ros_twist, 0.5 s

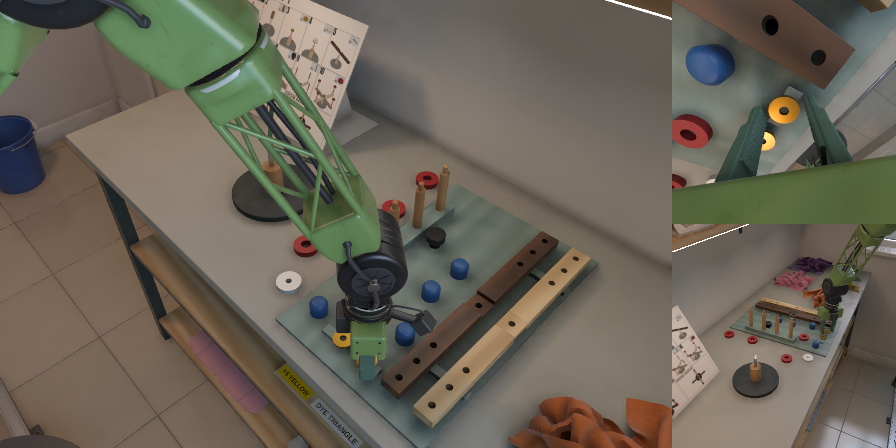R 798 -237 18, 0 0 -100, -39 -92 0, 46. Base. Camera 596 -678 773, 24 68 -69, 93 -35 -2

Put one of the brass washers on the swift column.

twist: {linear: {x: 0.001, y: 0.001, z: -0.002}, angular: {x: -0.01, y: 0.00, z: 0.00}}
gripper: {position: 0.030}
cmd_vel: {linear: {x: 0.000, y: 0.000}, angular: {z: 0.000}}
